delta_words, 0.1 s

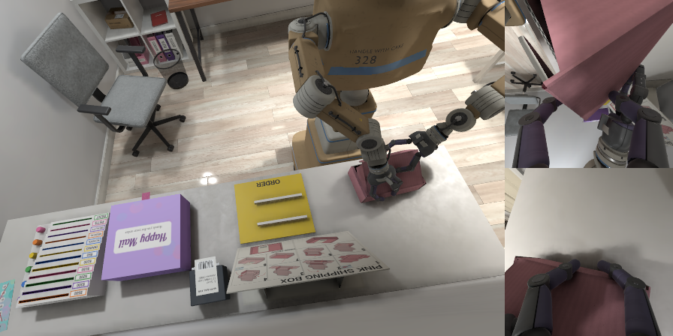R 391 905 309, 40 85 -36, -90 28 -34, 26, tips 0 -21 146, 0 21 146. L 406 852 419, -66 73 -19, 20 -7 -98, 63, tips 0 39 146, 0 -41 146. Base. Camera 1767, -11 89 44, 99 12 0

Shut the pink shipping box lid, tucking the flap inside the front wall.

R right 0 tipaway 0 close 1t500500500i500500500 L right 2 down 12 near 10 tipnear 2 tipright 1 close 1t500501500i500502500 B500500500
